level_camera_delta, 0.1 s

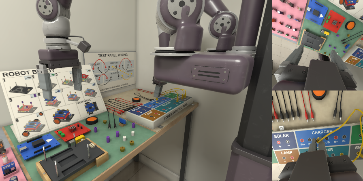R 129 269 851, -17 98 12, 60 0 80, 11. L -222 125 437, -1 100 0, 47 0 88, 94. Base. Camera 358, 0 27 96, 100 -1 0

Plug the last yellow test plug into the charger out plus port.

R500500500500500500498 L500500500 B500500500
